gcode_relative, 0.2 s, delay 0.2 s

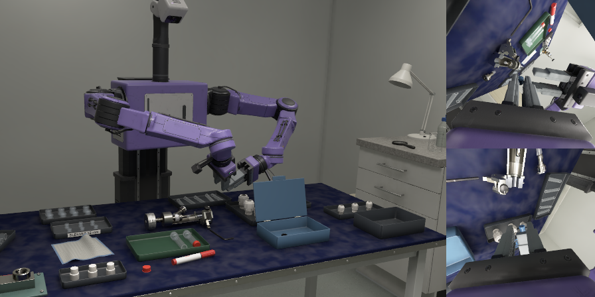R 415 58 152, -50 37 -78, -87 -22 45, 27. L 396 97 136, 0 -90 -43, 50 -37 78, 13. Base. Camera 1720 -790 581, -82 53 -20, 54 84 4

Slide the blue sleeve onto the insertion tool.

T1 G91 G1 X-1.7 Y1.5 Z-3.0 A0.0 B0.0 C0.0 S17.0
T2 G91 G1 X-0.2 Y-0.1 Z-0.4 A0.0 B0.0 C0.0 S9.8
